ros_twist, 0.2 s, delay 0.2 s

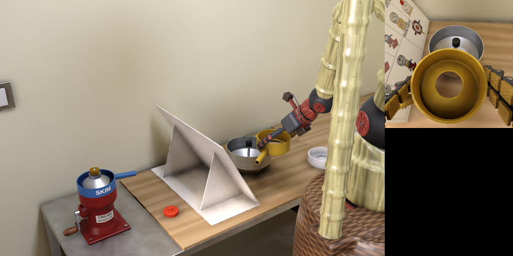R 538 -65 967, 66 14 -74, 22 -98 1, 115. Camera -569 737 1656, 82 -37 -43, -43 -90 -3

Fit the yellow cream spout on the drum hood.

twist: {linear: {x: 0.017, y: 0.207, z: 0.206}, angular: {x: 0.00, y: 0.00, z: 0.54}}
gripper: {position: 0.107}
